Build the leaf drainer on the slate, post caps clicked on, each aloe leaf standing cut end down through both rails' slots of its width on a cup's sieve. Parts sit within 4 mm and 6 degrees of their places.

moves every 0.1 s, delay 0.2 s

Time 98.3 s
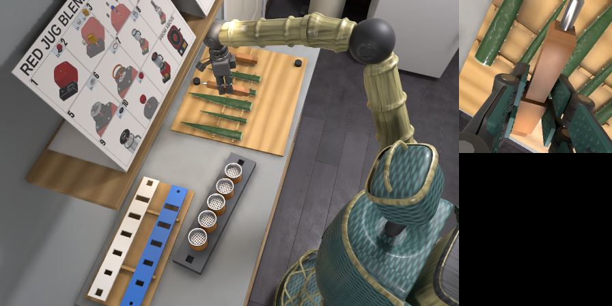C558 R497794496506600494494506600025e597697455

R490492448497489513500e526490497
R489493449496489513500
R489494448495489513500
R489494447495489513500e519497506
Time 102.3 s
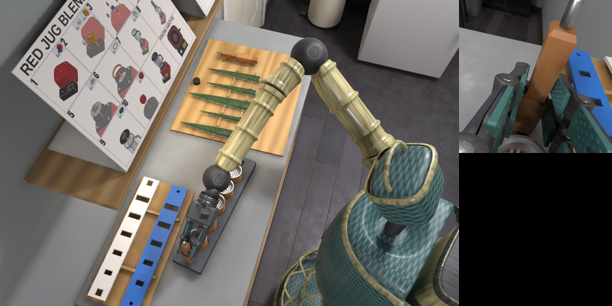C558 R469813359460543419410499543025e564749492

hold
R499501499500500500526
hold
hold
hold
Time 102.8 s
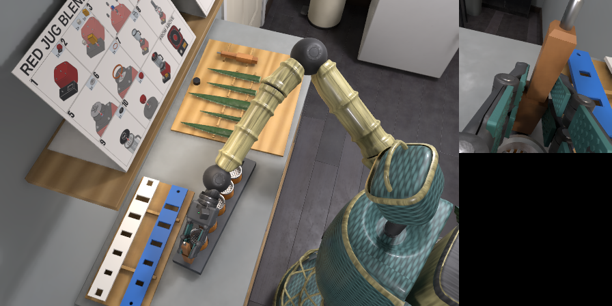C558 R469813359460543419410499543041e564749491

R500499501
hold
hold
hold
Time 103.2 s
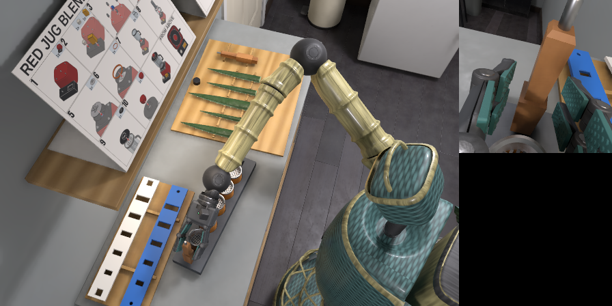C558 R469813359460543419410499543051e564749492

hold
hold
hold
hold
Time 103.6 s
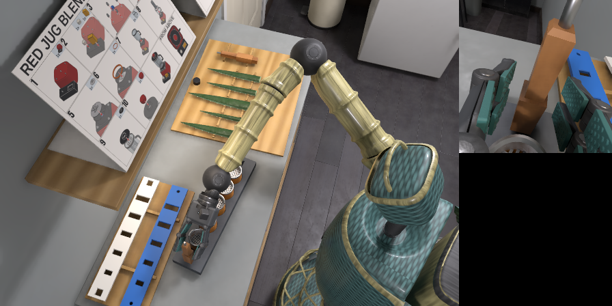C558 R469813359460543419410499543051e564749492

hold
hold
hold
hold
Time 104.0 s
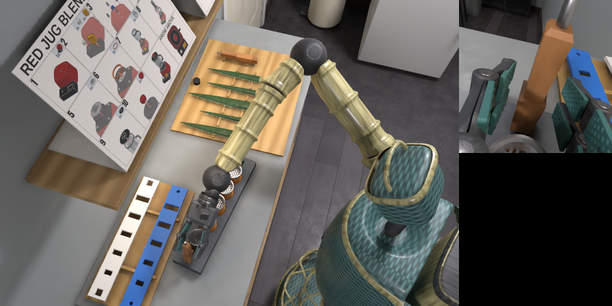C558 R469813359460543419410499543051e564749492

hold
hold
hold
hold
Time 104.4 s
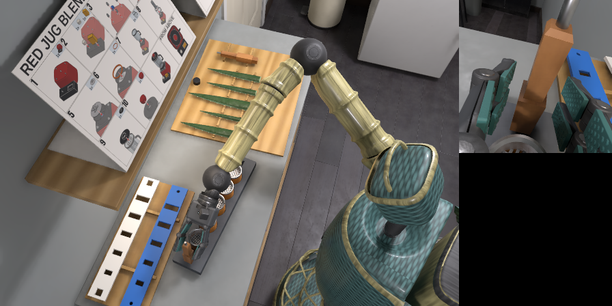C558 R469813359460543419410499543051e564749492

hold
R501499501
R505493510
R509485521
R513481533501502499500
R514483542503504497503
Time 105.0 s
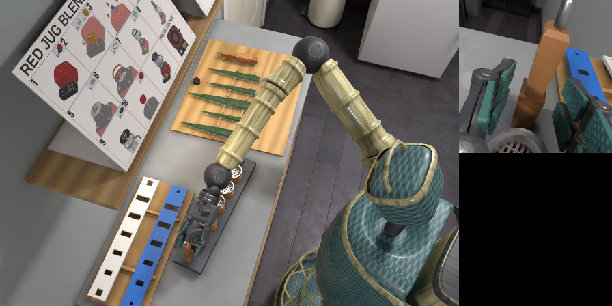C558 R470811362460543419410499544051e566749493

R512490549507506495503e544466505
R509498553509509493500
R508502554510510492500
R508503555510511491500
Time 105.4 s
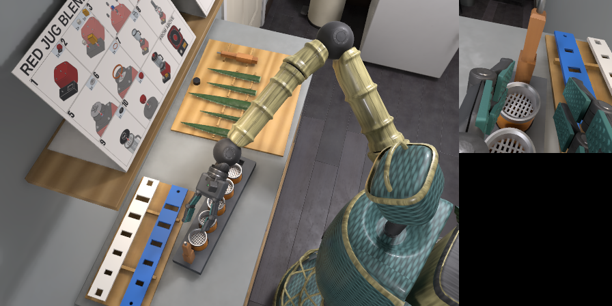C558 R477805384456552427415501552054e588734498

R508503556510511491500
R508503556511511491504
R507503556511511491500e527465473
R507502555510511491500
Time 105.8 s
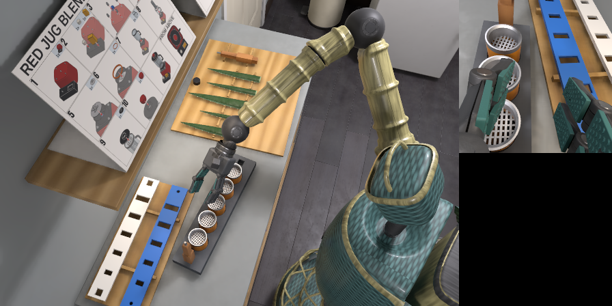C558 R481807409453567442424503565058e604717489

R508503555510511491500
R508503555510511491503
R508502554509511490500e509478473
R508503556508511489500e504482475
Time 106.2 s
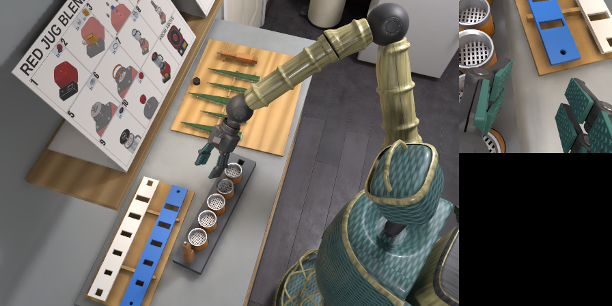C558 R485808433454579459436503577061e613706479

R508503556508511489500e500484474
R508502555508511489504e496486475
R509502554508511489500e492488477
R509503555507511489500e488491480
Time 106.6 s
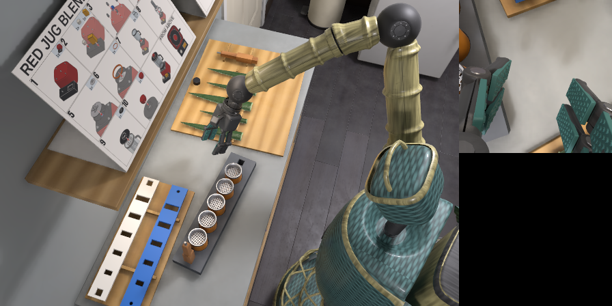C558 R488809454461588472448504586064e615701472

R508503555506511488500e484495483
R508502555506511488503e481498485
R508502554506511488500e479500488
R509502555505511488500e476503492
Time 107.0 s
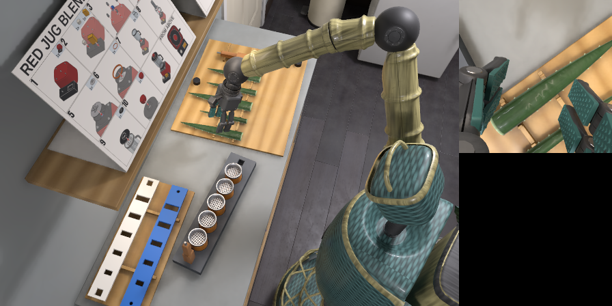C558 R493811481475596487466504594068e609698464

R509503555505510487500e474507496
R508503554504510487500
R508502554503511488500
R508502554503511488500e471515505
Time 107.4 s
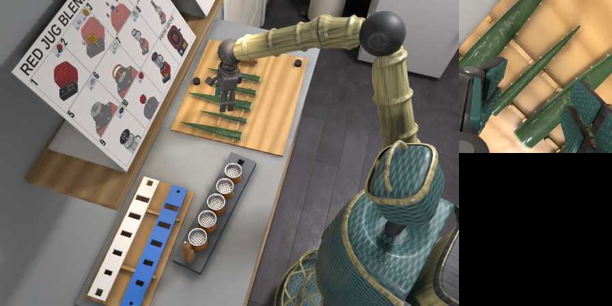C558 R498812505492600494482504598068e599701464

R508502553503510487500e470519510
R508503553502510487500e469524513
R508503554501510487500e469528516
R508502554501511487500e469532519
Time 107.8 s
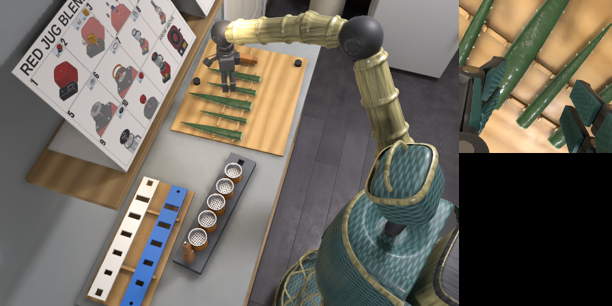C558 R502813529510599496499504600068e587709469

R507502553501511487500e470536522
R507503552501510488500
R507503552500510488500
R507503549500509488500
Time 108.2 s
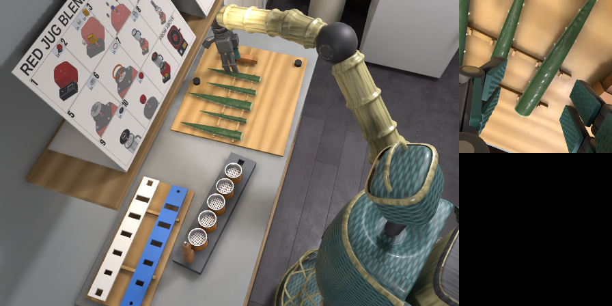C558 R506814553527596493516503599068e575724479

R505503540501507490500
R503502528501505493500
R501500513501503496500
R500500503
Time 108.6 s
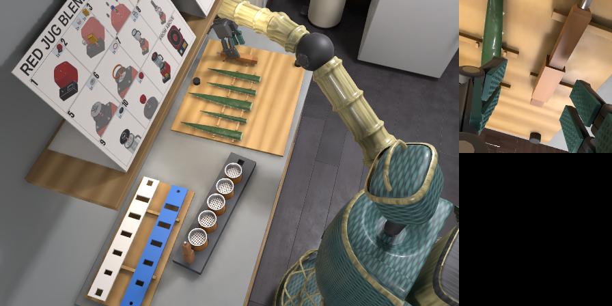C558 R510815571539591488528501596068e566744489

hold
hold
hold
R501509502500500499470
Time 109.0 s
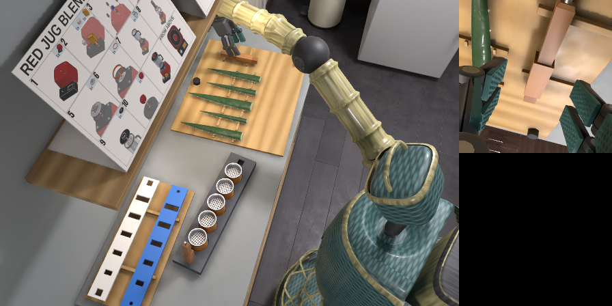C558 R510815572540591488529500596068e565745490

R502518503500499499469
R501523503
R501522501e501506505
R501521499
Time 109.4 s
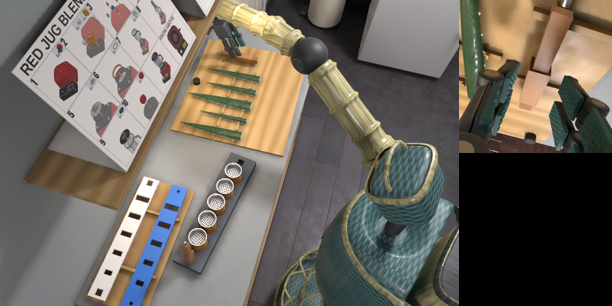C558 R510821573541590488528500596037e564748491

R500519500
R499511500
hold
hold
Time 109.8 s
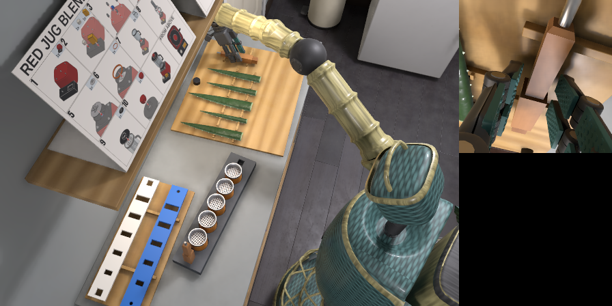C558 R510829573541590488528500596037e564750492

R500499499500500501482
hold
hold
hold
